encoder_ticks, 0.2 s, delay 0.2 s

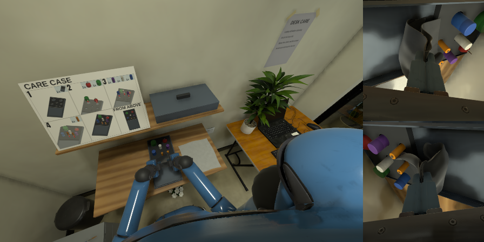R joints -20 -13 107 8 -58 -77, 450 -56 91, 51 30 -81, -85 1 -53, 3. L joints -26 -10 104 5 -58 -72, 452 17 89, 50 -33 -80, 85 -2 53, 4. Torso joints 804. Base. Camera 102 -24 905, 61 -20 -76, -32 -95 0
1825,1898,3266,2135,1385,1176,3,1755,1930,3234,2108,1392,1226,4,804,0,0,2048

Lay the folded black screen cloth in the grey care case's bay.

1761,1812,3221,2088,1548,1239,4,1689,1847,3194,2052,1542,1302,0,804,0,0,2048
